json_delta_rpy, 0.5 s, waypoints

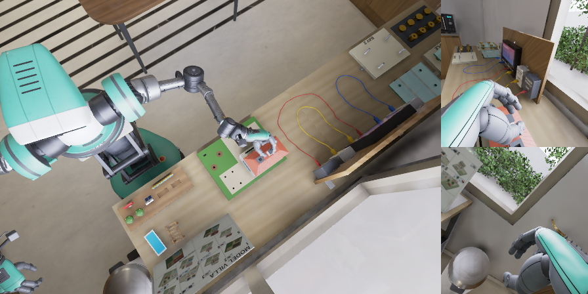R 436 -401 273, 19 -1 -98, 98 0 19, 32, tips 15 23 124, 23 70 125, 7 71 125, -10 40 66, -22 39 59. L 554 563 235, 69 2 -72, -11 -98 -14, 19, tips 15 -31 124, 23 -64 125, 6 -66 125, -10 -40 65, -21 -39 59. Base. Camera 639 253 1261, -21 15 -97, 58 82 1

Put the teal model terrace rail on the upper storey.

{"right": {"position": {"x": 0.1, "y": -0.1, "z": -0.1}, "thumb": {"thumb_x": 0.1, "thumb_y": 0.1, "thumb_z": 0.0}, "middle": {"middle_x": 0.0, "middle_y": -0.1, "middle_z": 0.0}, "ring": {"ring_x": 0.0, "ring_y": 0.0, "ring_z": 0.1}, "little": {"little_x": 0.1, "little_y": 0.0, "little_z": 0.1}}, "left": {"position": {"x": 51.3, "y": -87.4, "z": 15.7}, "rotation": {"roll": 24.2, "pitch": 3.9, "yaw": -23.5}, "thumb": {"thumb_x": -0.6, "thumb_y": 1.5, "thumb_z": 0.4}, "index": {"index_x": 0.0, "index_y": 0.5, "index_z": 0.7}, "middle": {"middle_x": 0.0, "middle_y": 1.5, "middle_z": 0.7}, "ring": {"ring_x": 0.0, "ring_y": 0.0, "ring_z": 0.8}, "little": {"little_x": -0.1, "little_y": -0.5, "little_z": 0.4}}, "base": {"forward": 0.1, "left": -0.1, "turn_left": 0.0}}
